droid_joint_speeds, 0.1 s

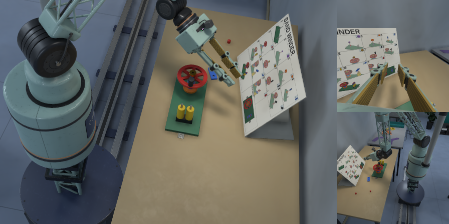R joints -39 42 143 -113 61 6, 642 142 186, 73 -45 -52, -52 -85 0, 40. Torso joints 157. Base. Camera 408 -897 1331, 1 59 -80, 99 7 7

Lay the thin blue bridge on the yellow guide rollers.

[-0.01, -0.01, 0.02, 0.00, 0.01, 0.02, 0.77, 0.000, 0.020, 0.309, -0.32]
